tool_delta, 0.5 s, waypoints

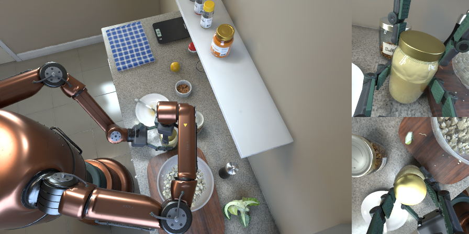R -29 1016 315, 0 100 1, -24 1 -97, 71. L -30 1097 315, 91 41 5, 5 0 -100, 86. Camera 1156, 1 93 36, 100 -1 0

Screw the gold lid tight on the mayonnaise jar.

R501500500500500502491 L499499500501500500491
